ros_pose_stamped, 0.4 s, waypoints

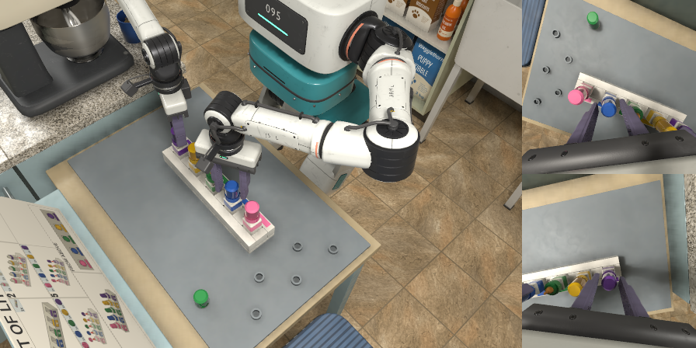R 408 -53 127, 0 0 -100, -34 -94 0, 46. L 412 163 128, 0 0 -100, 50 -87 0, 50. Base. Camera 745 640 1019, -38 -43 -82, -76 66 1
right_pose: {position: {x: 0.4084, y: -0.0526, z: 0.1271}, orientation: {x: -0.985, y: 0.173, z: -0.001, w: 0.000}}
right_gripper: {position: 0.0462}
left_pose: {position: {x: 0.4118, y: 0.1633, z: 0.1276}, orientation: {x: -0.966, y: -0.258, z: 0.001, w: 0.001}}
left_gripper: {position: 0.0502}
base: {forward: 0.0000, left: 0.0000, turn_left: 0.000}

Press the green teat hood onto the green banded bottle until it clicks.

right_pose: {position: {x: 0.4080, y: -0.0538, z: 0.1519}, orientation: {x: -0.985, y: 0.173, z: -0.001, w: 0.000}}
left_pose: {position: {x: 0.4198, y: 0.1688, z: 0.1637}, orientation: {x: -0.966, y: -0.259, z: 0.002, w: 0.001}}
base: {forward: 0.0001, left: 0.0000, turn_left: 0.000}
